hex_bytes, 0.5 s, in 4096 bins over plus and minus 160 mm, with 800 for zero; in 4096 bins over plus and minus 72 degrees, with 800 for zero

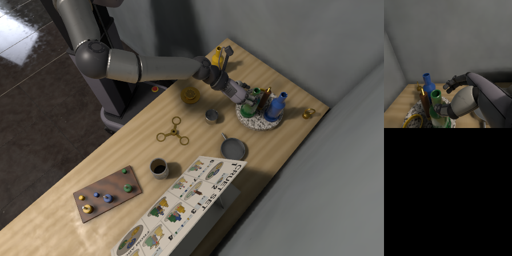R 200 701 450, 70 63 35, 45 0 -89, 34, tips 13 16 105, 20 62 105, 5 63 105, -8 34 55. Base. Camera 873, 0 91 42, 100 0 0

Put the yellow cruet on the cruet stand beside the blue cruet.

77F3456F48D980175183F7FD7F3800801827800801816800800800800800800800
